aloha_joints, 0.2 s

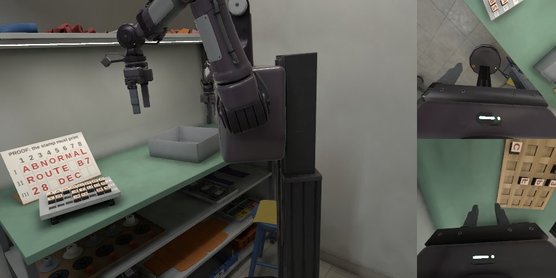R joints -22 117 -64 44 -6 71 -141, 192 -845 143, 0 0 -100, -84 54 0, 38. L joints 166 10 -124 105 -49 68 -172, 374 6 344, 0 0 -100, 0 -100 0, 110. Torso joints 667. Base. Camera 125 873 469, 5 -96 -27, -100 -3 -8
[2.899, 0.166, -2.171, 1.832, -0.854, 1.179, -3.006, 1.00, -0.381, 2.045, -1.110, 0.774, -0.097, 1.231, -2.461, 0.34, 0.667, 0.000, 0.000, 0.000]

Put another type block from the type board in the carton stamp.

[2.899, 0.170, -2.174, 1.834, -0.853, 1.177, -3.009, 1.00, -0.379, 2.053, -1.112, 0.785, -0.099, 1.226, -2.461, 0.34, 0.667, -0.004, -0.019, -0.081]
